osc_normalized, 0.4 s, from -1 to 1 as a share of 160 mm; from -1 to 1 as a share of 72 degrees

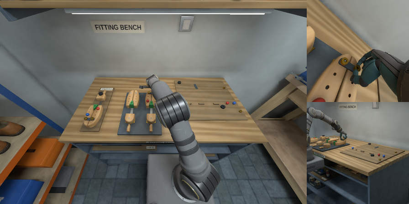R 590 152 59, -1 1 -100, 97 -23 -2, 6, tips 14 25 90, 15 51 91, 5 37 56. Base. Head 0 49. Camera 18 160 622, 65 0 -76, 0 -100 0

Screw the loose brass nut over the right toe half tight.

[-0.008, 0.003, 0.003, -0.002, -0.005, -0.550, 1.00, 0.004, 0.020, -0.006, 0.001, -0.012, -0.002, 0.000, 0.007, -0.009, 0.000, 0.000, 0.000, 0.000, 0.000]
